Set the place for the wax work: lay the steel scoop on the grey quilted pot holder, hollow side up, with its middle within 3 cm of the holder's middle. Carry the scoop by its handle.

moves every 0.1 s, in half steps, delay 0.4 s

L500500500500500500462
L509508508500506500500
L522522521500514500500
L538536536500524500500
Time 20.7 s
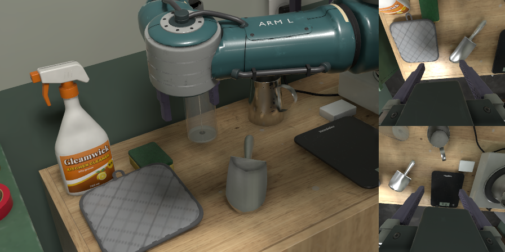C531 R552592478500600500588500547080e605547481 L490600431500600500588500548080e493552377

L548546546500532500500
L555554552500536500500
L555558553500538500500
L555562553500538500500
L553564551502538498500
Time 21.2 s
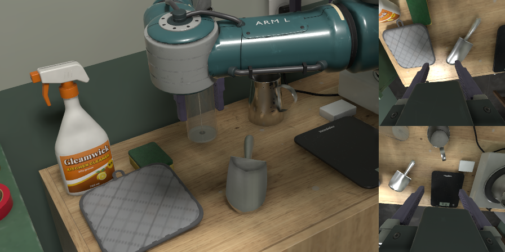C531 R552592478500600500588500547080e605547481 L496605437500600500593500537054e492553381

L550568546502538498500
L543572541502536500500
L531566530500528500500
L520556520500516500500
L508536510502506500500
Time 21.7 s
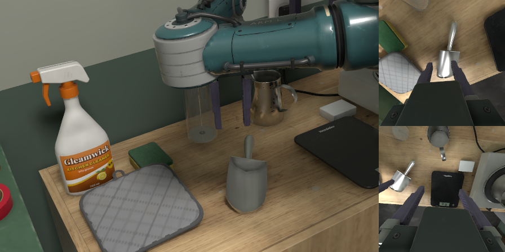C531 R552592478500600500588500547080e605547481 L509621450500600500600500503042e493559396

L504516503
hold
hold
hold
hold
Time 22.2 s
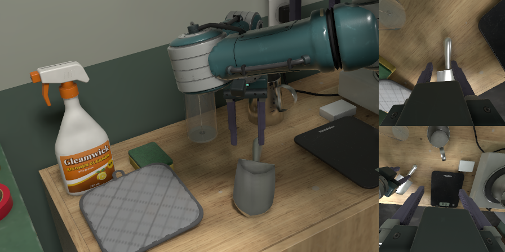C531 R552592478500600500588500547080e605547481 L516635456500600500599500486042e497566405

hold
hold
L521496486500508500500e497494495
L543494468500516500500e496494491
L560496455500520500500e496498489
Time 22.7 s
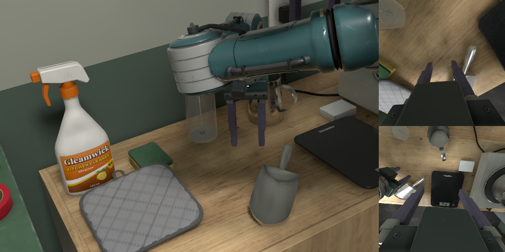C531 R552592478500600500588500547080e605547481 L516635456500600500599500486042e497567405

L565500449498522500500e498504491
L550518461498518500500e502512498
L529536477498512498500
L512542492500506498500
L504542499
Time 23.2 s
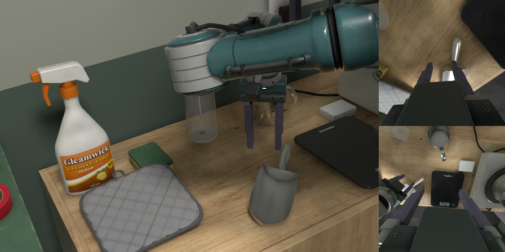C531 R552592478500600500588500547080e605547481 L525634450499600501597501475042e496566403

L502538500
L500532500
L500520500
hold
L500502500
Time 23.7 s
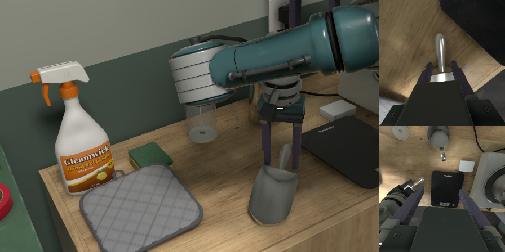C531 R552592478500600500588500547080e605547481 L531643445500600500595500468042e497570403

L500500500500500500460
L500500500500500500460
L500500500500500500460
L500500500500500500461
hold
hold
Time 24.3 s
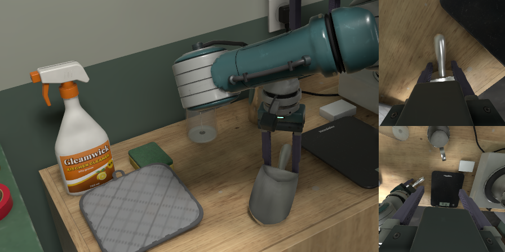C531 R552592478500600500588500547080e605547481 L531647445500600500595500468042e498572403

hold
hold
hold
hold
L496476499
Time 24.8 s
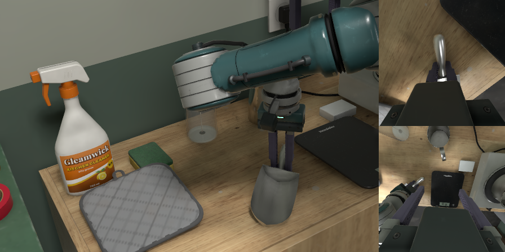C531 R552592478500600500588500547080e605547481 L530647445500600500595500468016e498572403

L488450498
L468430496502500502500
L450422494504500503500
L428432492504500503500
L412450491504500503500
L402472489506500503500
L396486488507500503500
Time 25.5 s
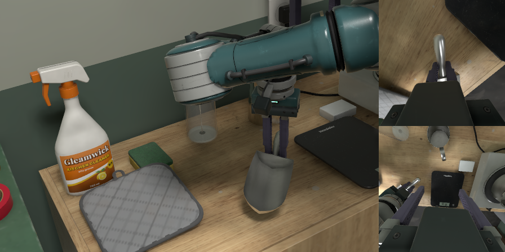C531 R552592478500600500588500547080e605547481 L526636445499600502595501468016e496568400

L392496487507500505500
L392500487505500505500
L394502488505500505500
L394500488507500505500
L396502488507500505500
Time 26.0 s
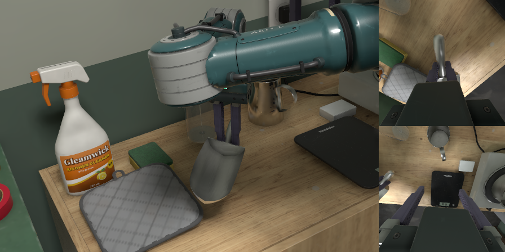C531 R552592478500600500588500547080e605547481 L505627442498600506595504468016e492560385

L400506489505500505500
L418514490504498503500
L440516492504498503500
L468512498
L490504500
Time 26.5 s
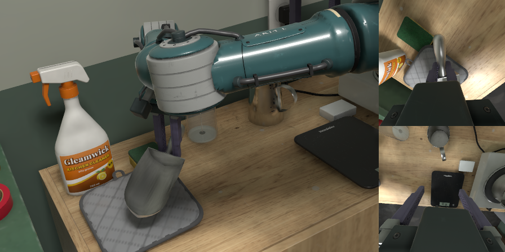C531 R552592478500600500588500547080e605547481 L475627438494599512594509468016e493559378

hold
hold
L500516500e499498506
L500532500
L500538502
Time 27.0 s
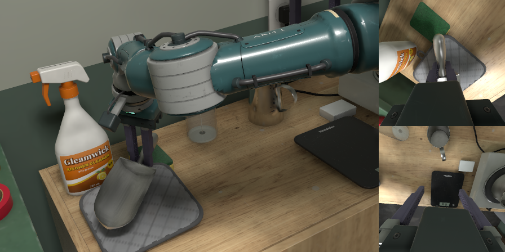C531 R552592478500600500588500547080e605547481 L465629436493599515594511469016e493560379

L500534500
L500528500
L500518500
L500510500
hold
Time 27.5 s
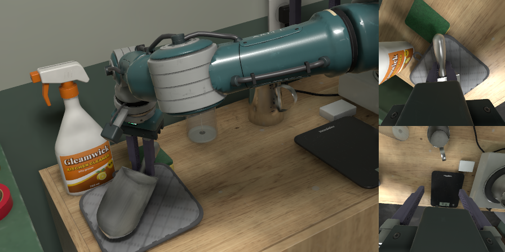C531 R552592478500600500588500547080e605547481 L465636437493599514594511469016e493560380

hold
hold
L500500500500500500520
hold
hold
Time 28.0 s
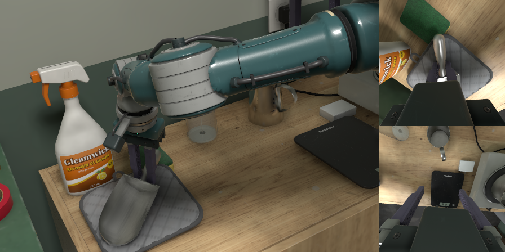C531 R552592478500600500588500547080e605547481 L465639437493599514594511469016e493562381

hold
hold
hold
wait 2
L502482498500500500540
L503452493500500500540
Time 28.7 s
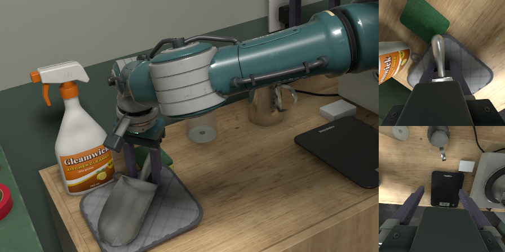C531 R552592478500600500588500547080e605547481 L465639437493599514594511469036e493562381

L508422489500500500540
L516404489500500500540
L522402490498500500540
L524412492
L519438496
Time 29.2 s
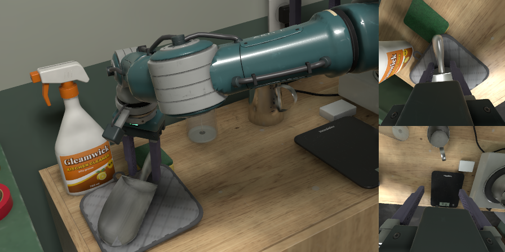C531 R552592478500600500588500547080e605547481 L465633436493599515594512469036e493560379

L511470496
hold
hold
hold
hold
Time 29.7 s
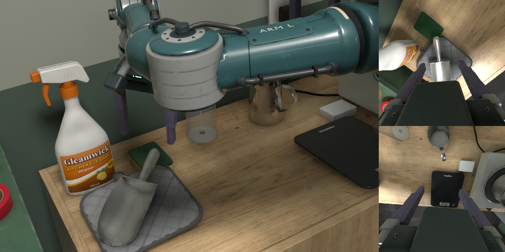C531 R552592478500600500588500547080e605547481 L470612434492599514594512469076e493554373

hold
hold
hold
hold
hold
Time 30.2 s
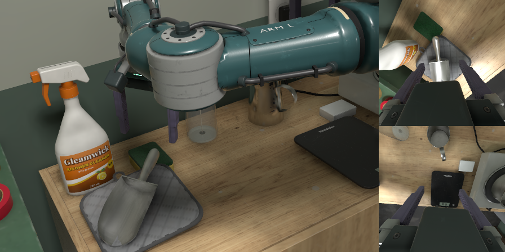C531 R552592478500600500588500547080e605547481 L470612433493599514594511469080e493554373

hold
hold
hold
hold
hold
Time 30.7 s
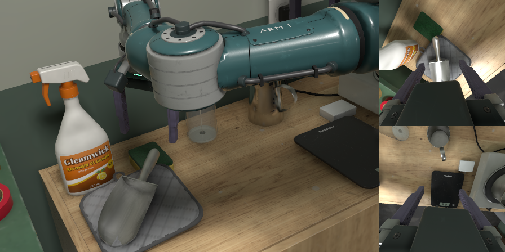C531 R552592478500600500588500547080e605547481 L470612434493599514594511469080e493554373

done
